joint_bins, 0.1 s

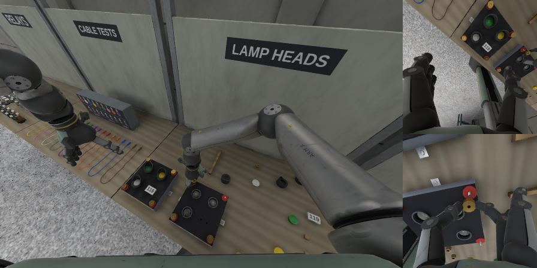R joints 86 1 -118 88 -62 -3 -149, 453 36 105, 0 0 -100, 83 -56 0, 20, tips 0 -21 145, 23 85 143, 0 16 147, -23 79 145. L joints 149 63 -142 121 -81 22 -122, 425 381 390, -1 0 -100, 17 -98 0, 126, tips 0 76 145, 23 -74 147, 0 -74 147, -23 -74 147. Torso joints 924. Base. Camera 136 2 801, 69 -1 -73, -1 -100 0

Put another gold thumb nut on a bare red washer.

127 127 128 126 128 129 127 10 128 128 128 128 128 128 128 128 128 128 128 128 128 128 128 128 128 128 128 255 128 128 128 128 128 128 128 128 128 128 128 128 128 128 128 128
